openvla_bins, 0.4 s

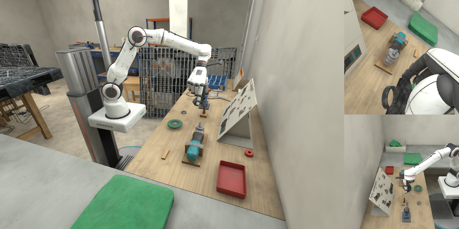R 184 -105 1006, 6 84 53, -40 51 -76, 86, tips 22 -8 177, 22 134 180, 9 64 89, -14 61 80, -31 59 72. Base. Camera 590, -2 -87 -50

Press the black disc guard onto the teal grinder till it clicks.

123 142 97 112 73 119 132 128 128 128 128 128 128 128 128 128 128 128 128 128 128 128 128 128 128
